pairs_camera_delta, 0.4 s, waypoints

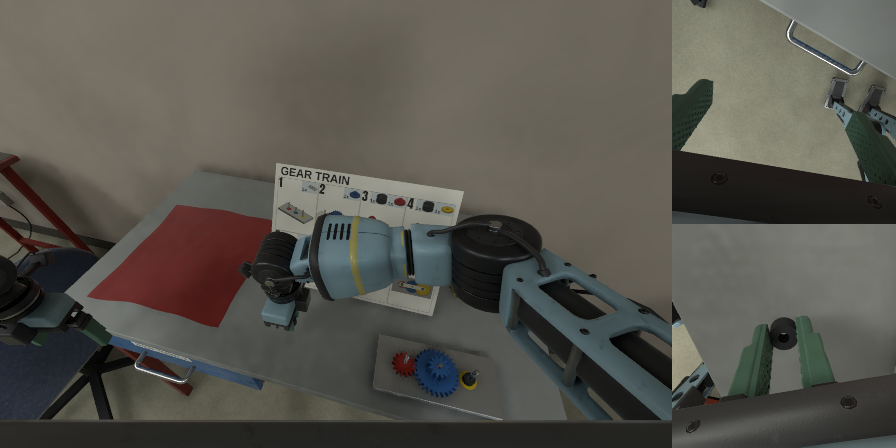R -96 205 603, -1 70 71, 21 -69 69, 21. L -493 212 522, 0 71 70, 100 0 0, 110. Base. Head 0 45. Camera 1429, 0 -71 -71

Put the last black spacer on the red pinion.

R: position x=+85 y=-8 z=-49 rotation rx=-0.2 ry=+0.1 rz=+0.0 grip=-20 | L: position x=+0 y=+0 z=+0 | base forward=+0 left=+0 turn_left=+0.0
